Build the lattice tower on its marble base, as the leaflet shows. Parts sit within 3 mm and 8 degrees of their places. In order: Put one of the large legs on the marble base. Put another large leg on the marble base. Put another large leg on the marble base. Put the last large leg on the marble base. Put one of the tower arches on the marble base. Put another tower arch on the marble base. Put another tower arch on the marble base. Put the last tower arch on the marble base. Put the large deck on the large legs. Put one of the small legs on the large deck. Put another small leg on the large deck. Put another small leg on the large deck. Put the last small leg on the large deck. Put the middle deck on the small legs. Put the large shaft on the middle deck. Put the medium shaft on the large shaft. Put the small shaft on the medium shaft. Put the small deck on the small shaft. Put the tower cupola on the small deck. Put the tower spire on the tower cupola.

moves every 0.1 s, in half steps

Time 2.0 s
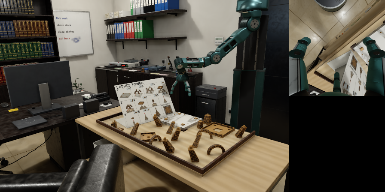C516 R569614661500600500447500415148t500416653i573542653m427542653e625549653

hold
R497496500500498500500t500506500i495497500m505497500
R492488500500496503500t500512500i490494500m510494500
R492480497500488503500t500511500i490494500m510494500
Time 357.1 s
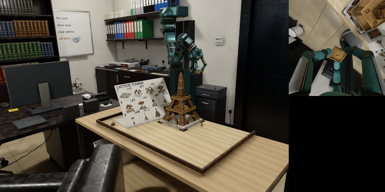C516 R589568623522596517419508558039t500476652i528516652m476514652e557558672

R487490490498502504500i488498497m512498496
R478482484498506507500i488498497m512498496
R469474476498510507500i488498497m512498496
R459464466495516506500i487498496m512498496
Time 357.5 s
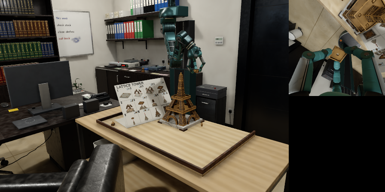C516 R584564619519597515421505561039t500476652i528516652m476514652e556555669

R447458457492520506500i487498496m512498496
R437454450489524509500i487498496m512498496
R430452448489524511500i488498497m512498496
R432460454488520514500i488498497m512498496
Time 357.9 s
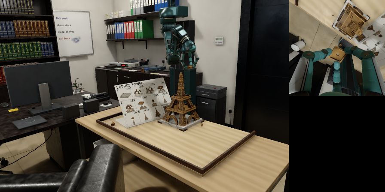C516 R571554609514599506432506573039t500476652i528516652m476514652e551548663

R438474462489514516500i488498497m512498496
R448492472495508516500i487498496m512498496
R459506479499502516500i487498496m512498496
R473524488501500512500i487498496m512498496
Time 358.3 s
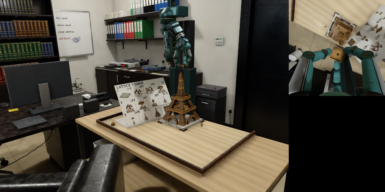C516 R559552602503600501437501577039t500476652i528516652m476514652e548543659

R482532493500498507500i488498497m512498496
R492528499501498504500i488498497m512498496
R497518500500500503500i488498497m512498496
R501510502i487498496m512498496
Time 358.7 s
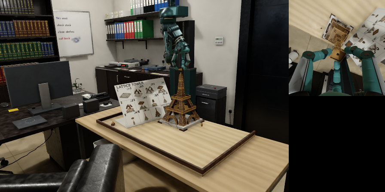C516 R556558601499600502436498577039t500476652i528516652m476514652e548546661

Ri487498496m512498496
Ri487498496m512498496
Ri488498497m512498496
Ri488498497m512498496
Ri488498497m512498496
Ri487498496m512498496
Ri487498496m512498496
Ri487498496m512498496
